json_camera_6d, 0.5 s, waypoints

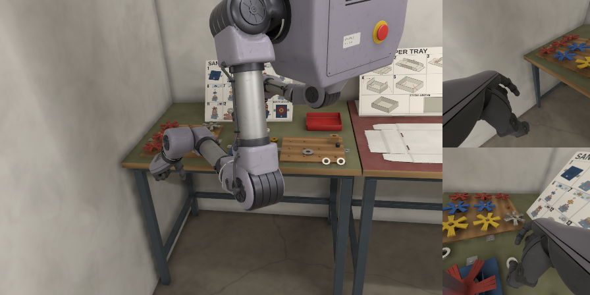R 87 -95 1547, -20 96 20, -61 -28 74, 20, tips 15 22 108, 23 71 110, 5 43 74, -11 40 66, -27 38 59. L -159 93 1178, 26 67 69, 90 9 -43, 37, tips 15 -11 124, 24 -82 125, 5 -44 74, -11 -40 66, -27 -37 59. Base. Camera 1494, -10 -88 -47
{"right": {"position": [0.087, -0.095, 1.547], "rotation": [-0.768, -0.029, -0.640, -0.608, -0.278, 0.743], "gripper": 0.020, "thumb": [0.015, 0.022, 0.108], "index": [0.023, 0.071, 0.110], "middle": [0.005, 0.043, 0.074], "ring": [-0.011, 0.040, 0.066], "little": [-0.027, 0.038, 0.059]}, "left": {"position": [-0.159, 0.093, 1.178], "rotation": [0.349, -0.735, 0.582, 0.900, 0.089, -0.428], "gripper": 0.037, "thumb": [0.015, -0.011, 0.124], "index": [0.024, -0.082, 0.125], "middle": [0.005, -0.044, 0.074], "ring": [-0.011, -0.040, 0.066], "little": [-0.027, -0.037, 0.059]}, "base": [0.000, 0.000, 0.000]}

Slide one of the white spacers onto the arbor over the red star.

{"right": {"position": [0.092, -0.043, 1.574], "rotation": [-0.767, -0.027, -0.641, -0.609, -0.284, 0.740], "gripper": 0.020, "thumb": [0.015, 0.022, 0.108], "index": [0.023, 0.071, 0.110], "middle": [0.005, 0.043, 0.073], "ring": [-0.011, 0.040, 0.066], "little": [-0.027, 0.038, 0.060]}, "left": {"position": [-0.159, 0.093, 1.179], "rotation": [0.349, -0.735, 0.581, 0.899, 0.089, -0.428], "gripper": 0.037, "thumb": [0.015, -0.011, 0.124], "index": [0.024, -0.082, 0.125], "middle": [0.005, -0.044, 0.074], "ring": [-0.011, -0.040, 0.066], "little": [-0.028, -0.037, 0.059]}, "base": [0.000, 0.000, 0.000]}
